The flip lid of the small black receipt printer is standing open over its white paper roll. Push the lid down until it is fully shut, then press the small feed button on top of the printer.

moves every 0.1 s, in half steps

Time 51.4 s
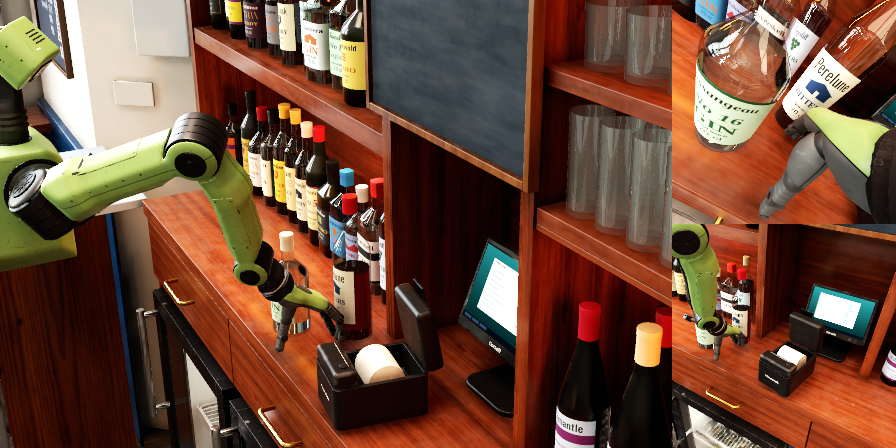C522 R476745694500600500591500542096t515488623i521606624m504606625r487607622e437631655

hold
R500494496501502496500
R503486486504504491500
R506472474506506485500
R508462464509510478500
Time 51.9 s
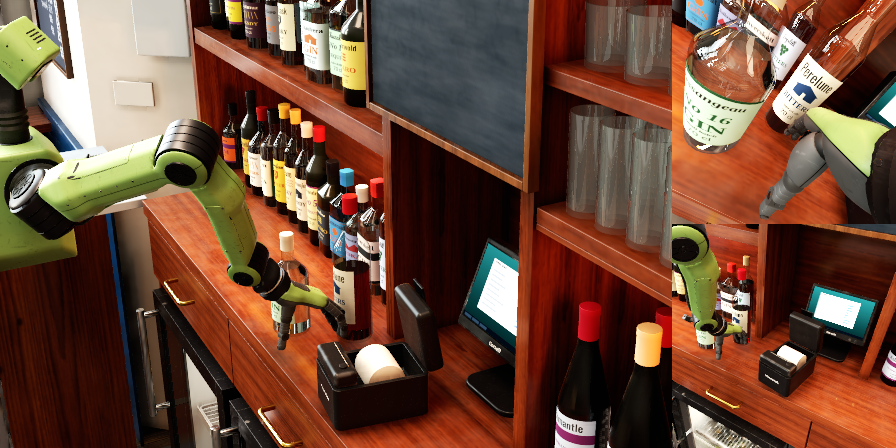C522 R478742691506600502592493540096t515488623i521606624m504606625r487607622e434632647

R510454459509512473500
R515448457508514471500
R518446460508514469500
R519446463508516471500
R522446466506516470500
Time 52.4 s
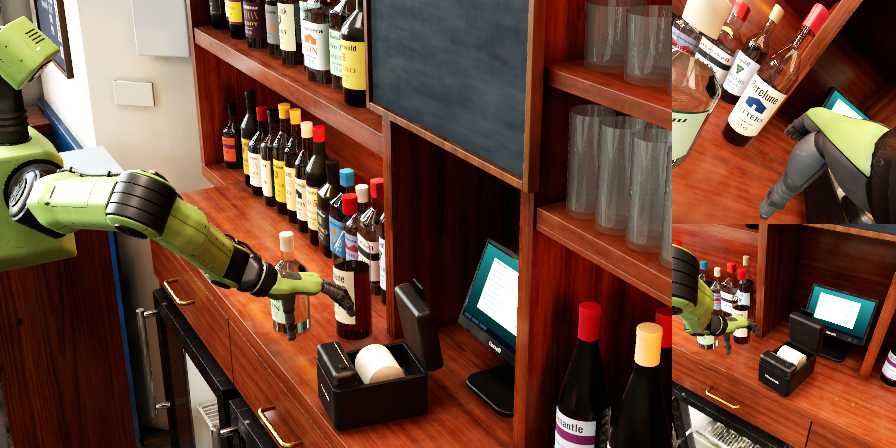C522 R484726680536593508590463524096t515488623i521606624m504606625r487607622e419643620

R524444467506516470500
R527442466505518472500
R529440464503520471500
R535436467502522473500
R539436466502522473500
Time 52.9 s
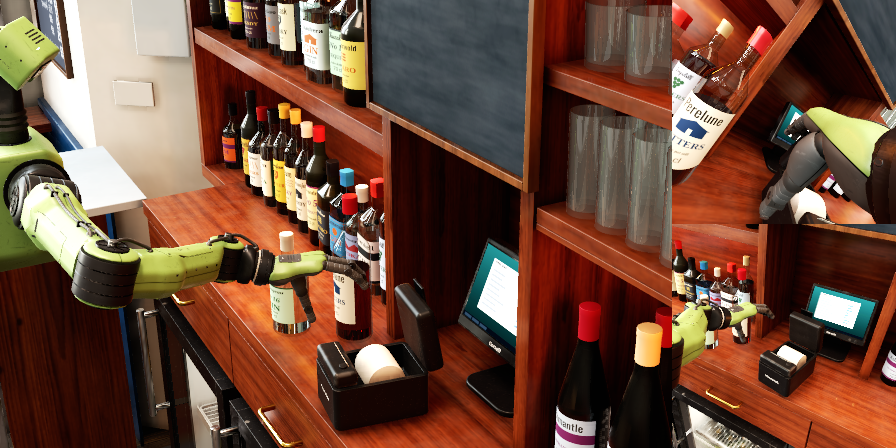C522 R493710670559580502580441508096t515488623i521606624m504606625r487607622e406666607

R547434465502524475500
R551432465501526477500
R560428464500528483500
R565428466501526487500
R572428466501524492500
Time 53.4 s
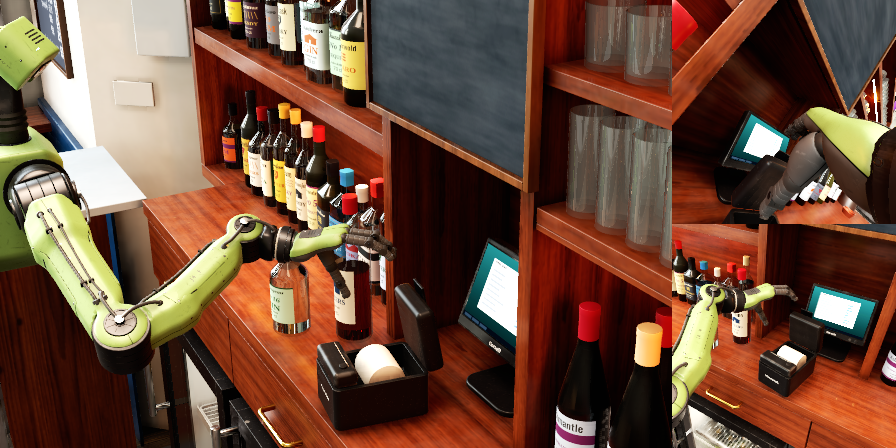C522 R508692660570570487569429489096t515488623i521606624m504606625r487607622e407699616

R573428463501522496500
R574434461500518500500
R572438460501514503500
R562450465501510503500
R545464473501506503500
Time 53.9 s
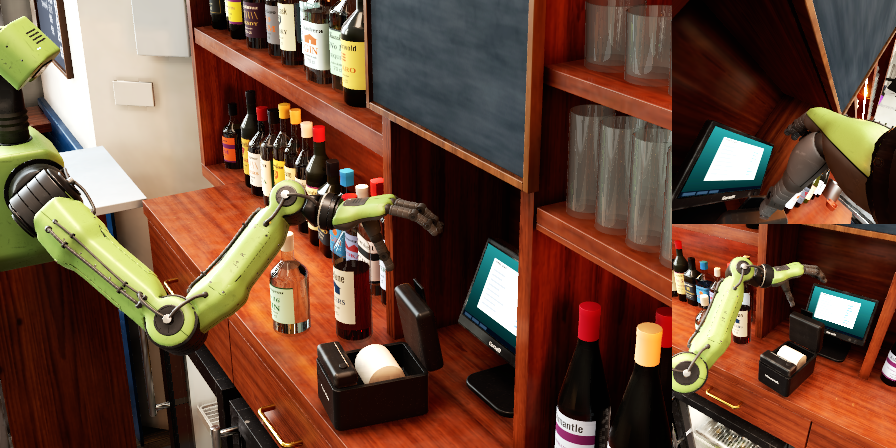C522 R527677652566572479569431479096t515488623i521606624m504606625r487607622e424705637

R525480480
R509490489
hold
hold
R498500499
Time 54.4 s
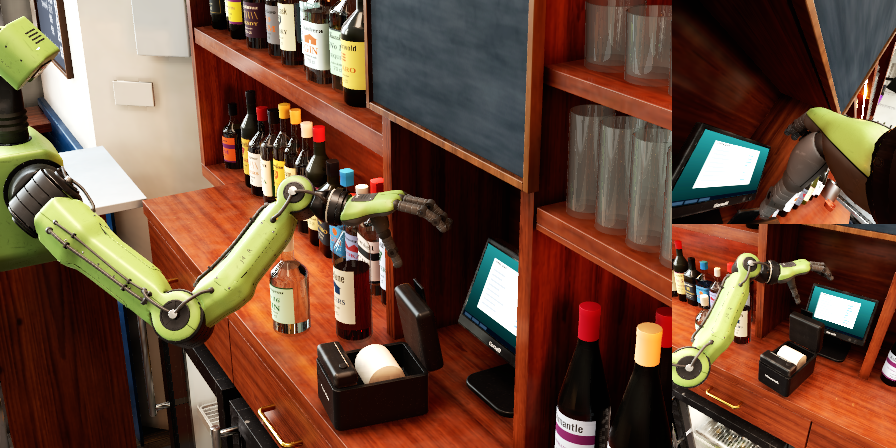C522 R529676650566572479569431478096t515488623i521606624m504606625r487607622e427703640

hold
Rt501500500i500501500
Rt520512503i501507497m500504500r500501500
Rt550542495i502517492m500514497r499509497
Rt559572477i504532479m500534488r498516493
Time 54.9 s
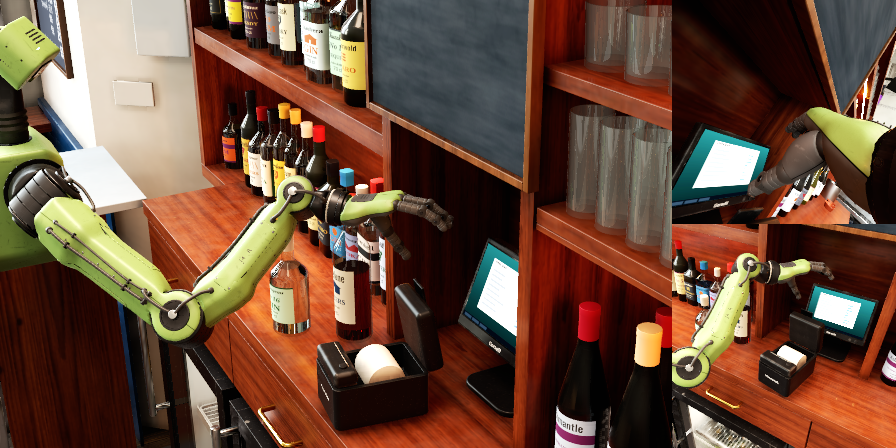C522 R529676650566572479569431478090t550510624i522615620m504615624r487612620e427703639

Rt535589458i505530478m500534485r496530483
Rt495580455m501529482
Ri502509491r497520484
Rt482521488i500504496m500508492
Rt493501502i496490508m499493506r499502497
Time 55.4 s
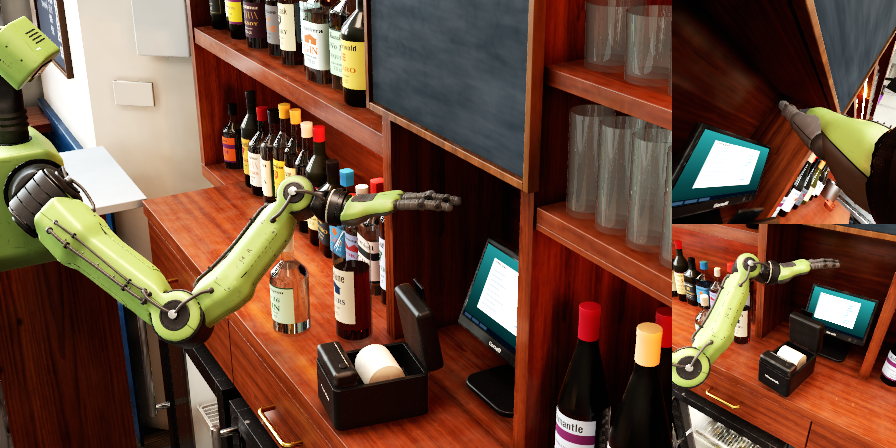C522 R529676650566572479569431478028t560602575i526639603m504651604r483643600e427703639

Rt496485510i491460523m499452522r501474516
Rt488471513i491428525m500407505r504422514
Rt477459507i496426513m502406466r507403477
Rt468457495i500446500m503441452r506428450
Rt476469493i500475496r504471457
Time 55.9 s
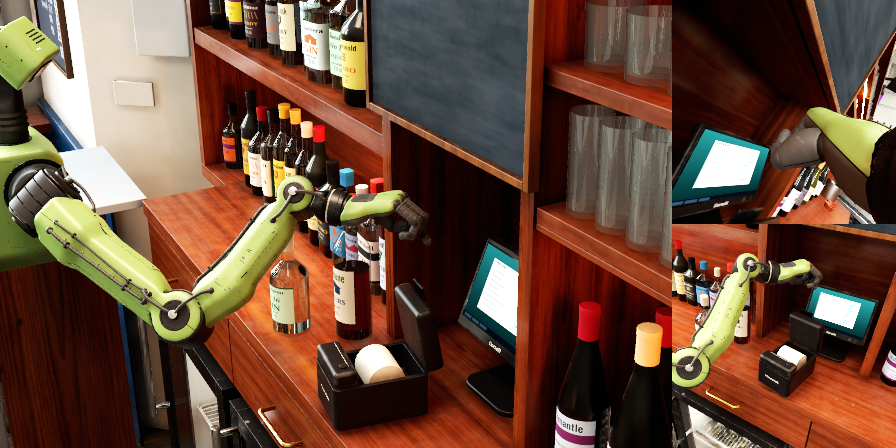C522 R529676650566572479569431478000t532556585i518551626m506545583r490541578e427703639

Rt486482497i500492498r501496483
Rt494496497m500500494r500500494
R500504500t498499499m500500496
R504518501t498499499r500500496
R507536503501498503500t498498499
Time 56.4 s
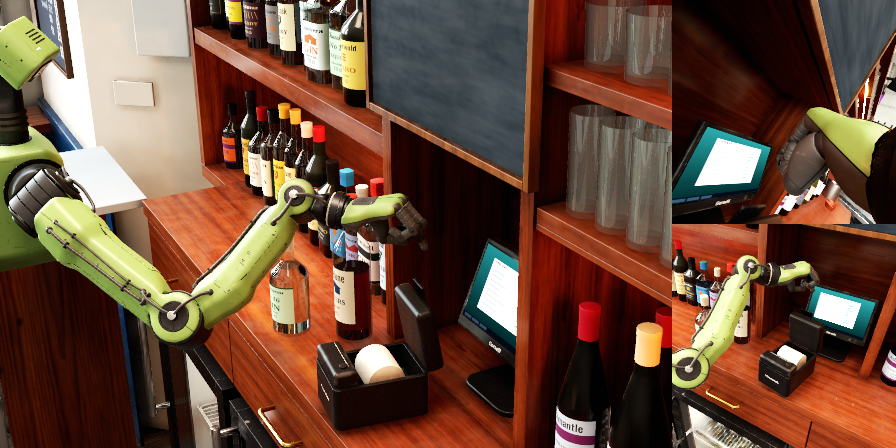C522 R529678650566572479569431479000t522545581i517549625m506544575r490540567e426704639

R509550504503496503500t498499499
R512558503502496505500i500499500
R512560503500496504500
R511558504501494503500
R505556504501494503500
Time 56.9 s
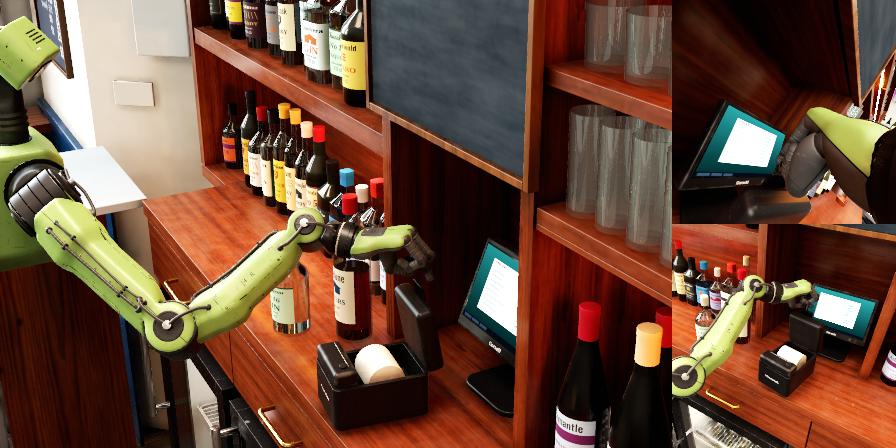C522 R532694651564575483572434481000t521544580i518547624m506544575r490540566e423708639

R497548501
R479528494501500503500
R459510490500504500500
R445502486500506500500
R440500484500508500500
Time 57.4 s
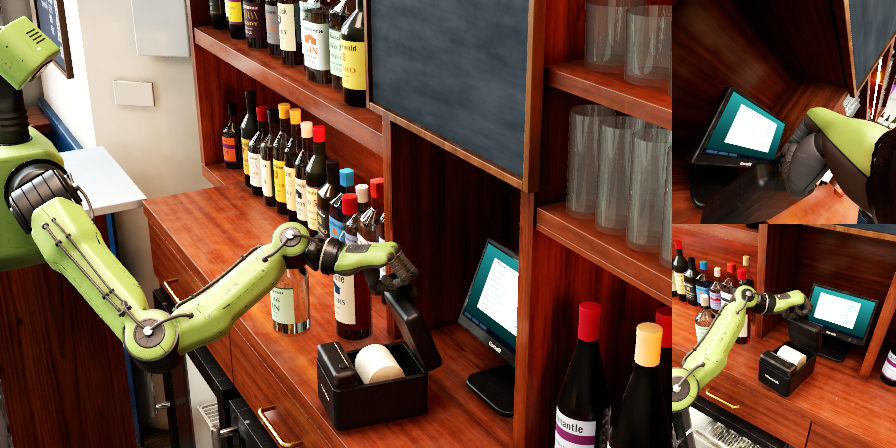C522 R525699649563575482572434479000t521544580i518547624m506544575r490540566e416708630

R436506483500508500500
R435516485500506500500
R440524484
R446528485499500502500
R460524492i499501500
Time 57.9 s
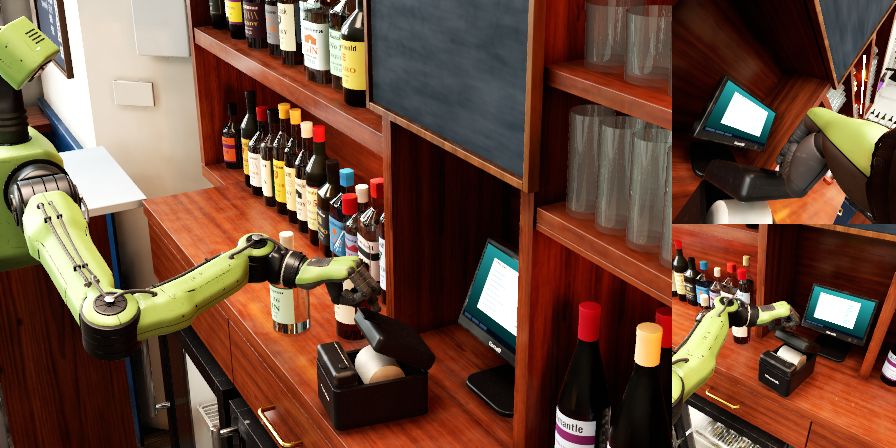C522 R507703643563575479572434477000t521544580i518547624m506544575r490540566e404689610

R473520498501502503500
R480518496501506503500
R480516490501508503500i500502501e509424493
R480516492500508500500i500502501e529368508
R477522499499508497500
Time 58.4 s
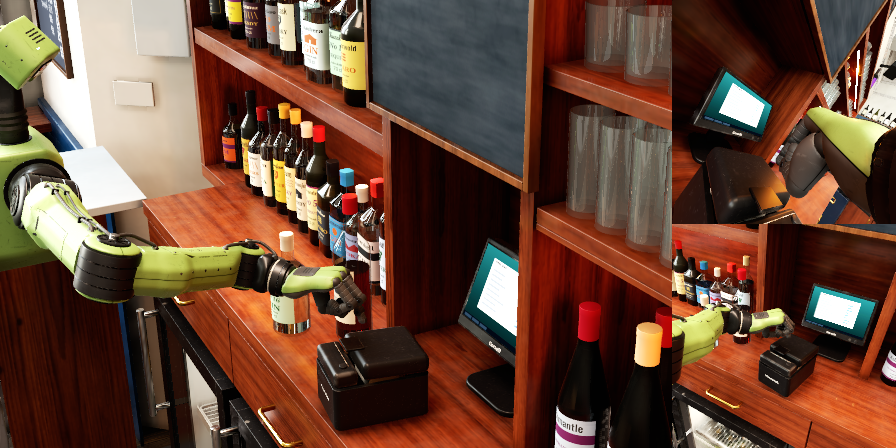C522 R502707641561575477571434473000t521544580i518547624m506544575r490540566e406663607

R469532502500512500500
R470538499502512501500
R481540493
R492536493
R497532497499502502500
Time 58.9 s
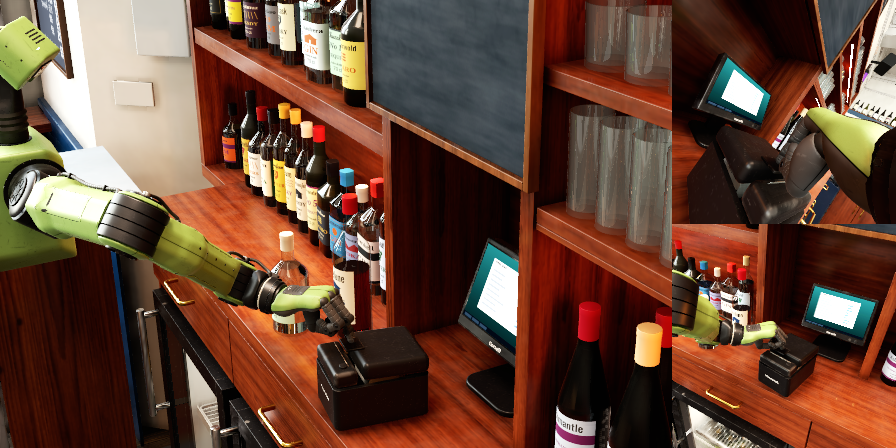C522 R497716641560576473569434468000t521544580i518548625m506544575r490540566e416649616

R498528499
R498530499
R503530497i500497499
hold
Ri500495498
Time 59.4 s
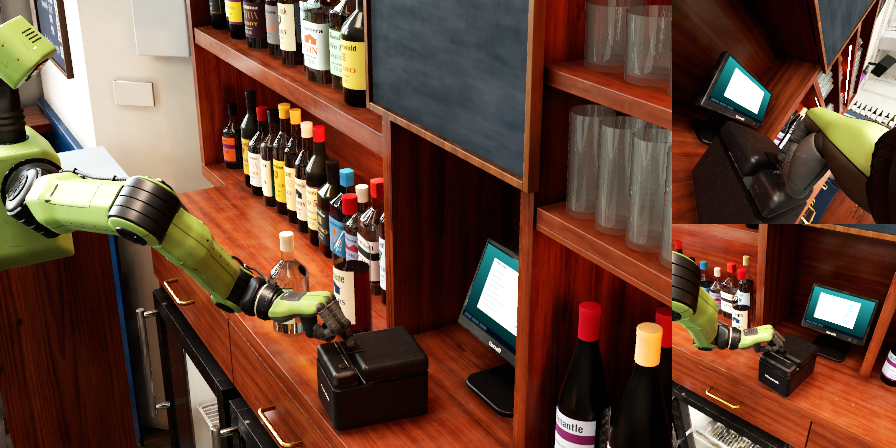C522 R496719642561574472568433469000t521544580i516554626m506544575r490540566e421647621

Ri501494498
hold
R509510495501500503500i501492498
R509492495499500502500i501491497
R506472490498502499500
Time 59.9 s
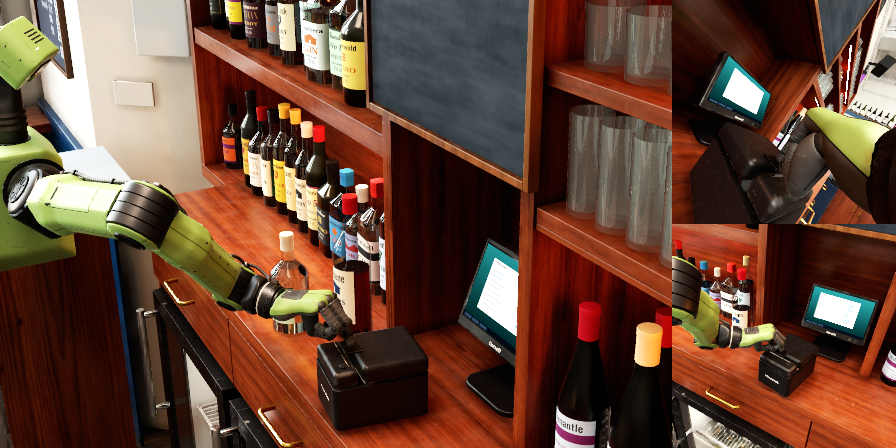C522 R497717641560575472568433469000t521544580i517548624m506543574r490540566e420647619

R500456485499506497500i501492497
R490454477499512497500i500499500
R486468466499518497500i500502501
R488490456499522497500
R492506451498522499500i500502501
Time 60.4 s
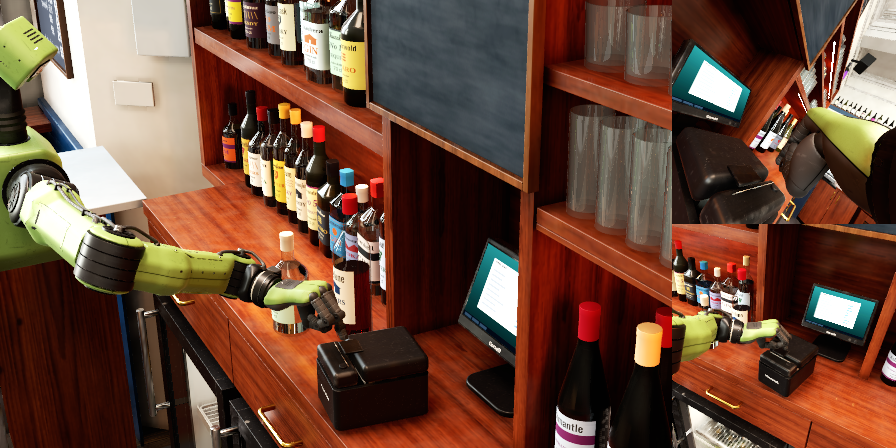C522 R494710633558573464562432461000t521544580i518546624m506543574r490540566e408661608

R496520462500516500500
R496528477
R495522491
R496510500
hold
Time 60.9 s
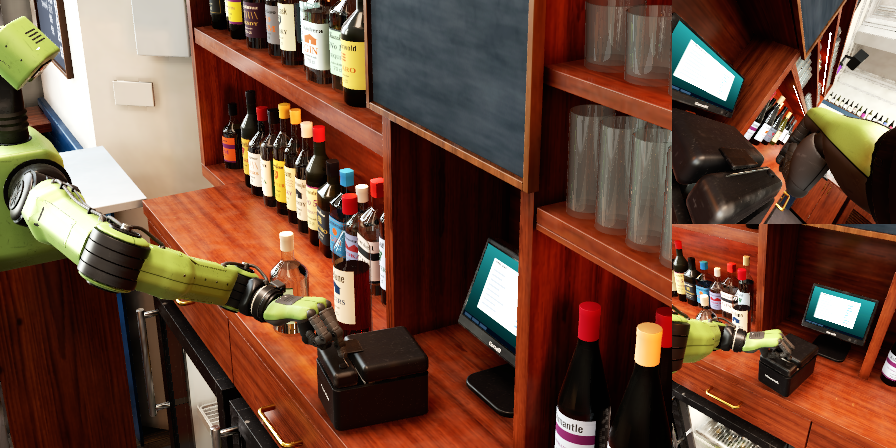C522 R493715627555573460559432457000t521544580i518548625m506543574r490540566e409660609

hold
hold
R502502501
R500506500500498500500
R500510500
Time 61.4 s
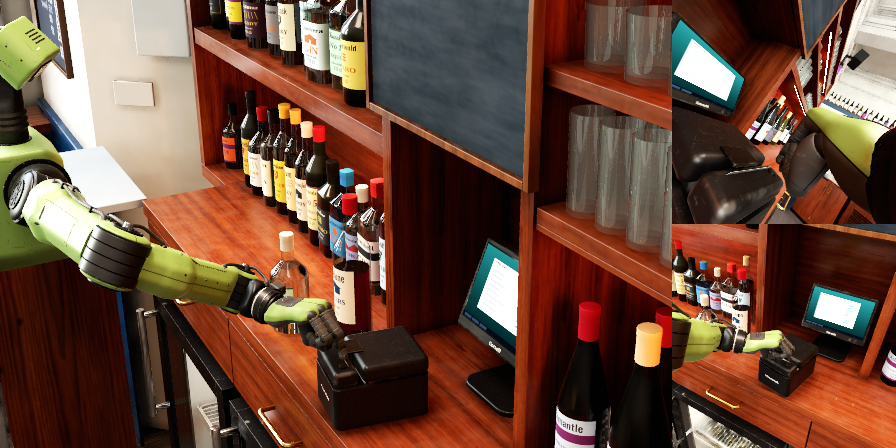C522 R493716627555573460559432457000t521544580i518548625m506543574r490540566e409659609

R500512500
R503510499500498500500
R500510500
R500510500
R499512502500498500500
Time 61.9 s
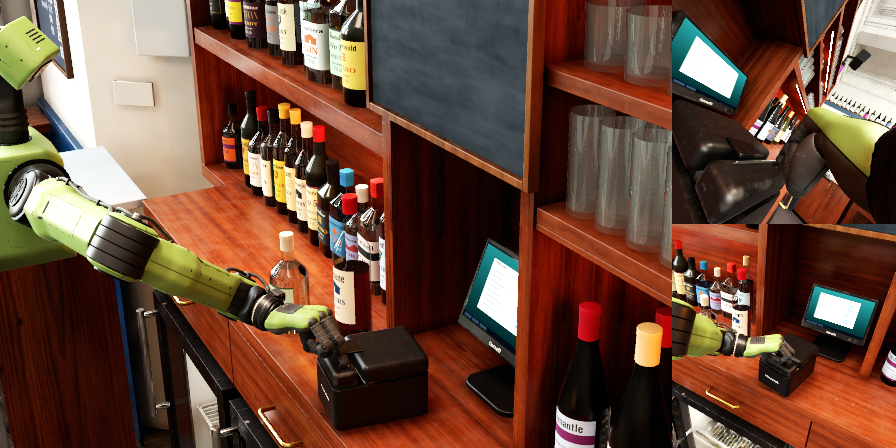C522 R493718627556573461560432458000t521544580i518548625m506543574r490540566e412656611

R499512502
R500512500
R500512500499498502500
R501514498
R503500497500500500500i500497499
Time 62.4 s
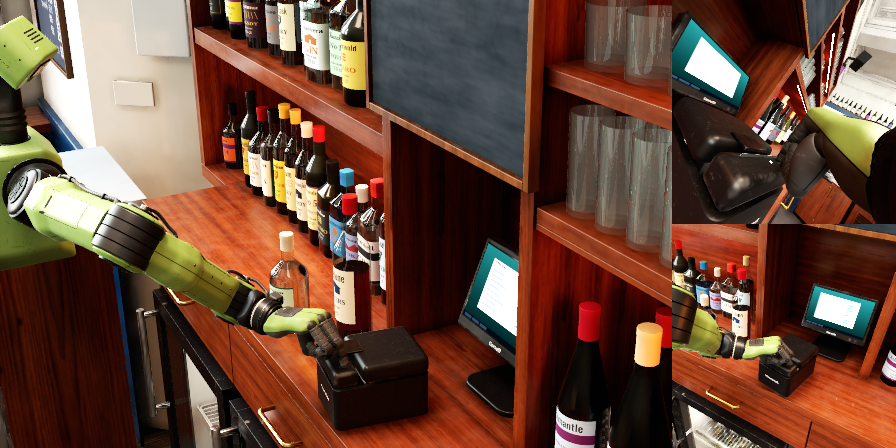C522 R493720628557573461560431459000t521544580i517552626m506543574r490540566e415654614

hold
Ri500496499
Ri500496499
Ri500496499
hold
